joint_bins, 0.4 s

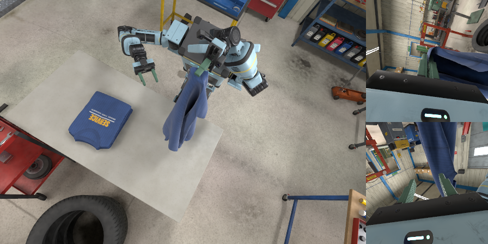R joints 97 70 -43 127 -89 28 10, 501 -181 1223, 62 79 -3, -79 62 1, 58. L joints 160 12 -65 69 -130 79 -42, 577 56 1550, 99 -13 -5, -5 -1 -100, 3. Torso joints 388. Base. Camera 979 119 2043, -40 -5 -91, -45 88 15

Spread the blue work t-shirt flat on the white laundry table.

128 106 120 153 7 163 236 127 129 108 117 109 115 131 140 1 128 128 128 128
